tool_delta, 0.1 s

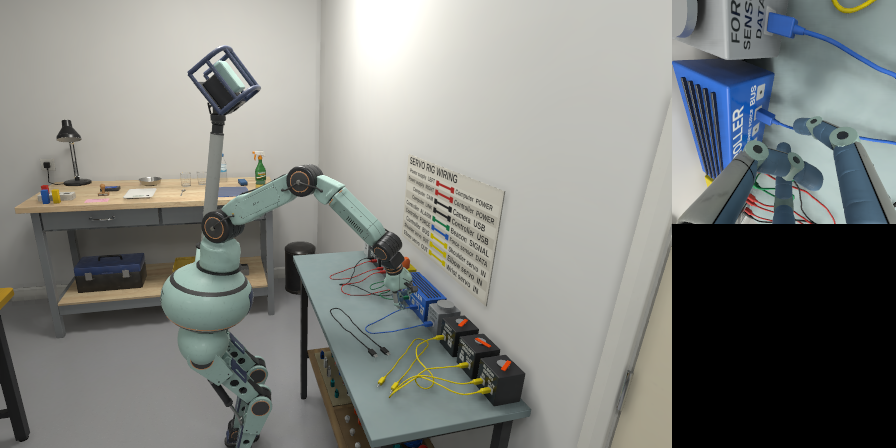R 263 720 1321, 33 91 25, -94 33 4, 31, tips 0 29 102, 18 10 147, -18 10 147. Base. Camera 795, 1 32 95, 100 -3 0

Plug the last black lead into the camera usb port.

R516511484509505514501t500500500i500500500m500500500
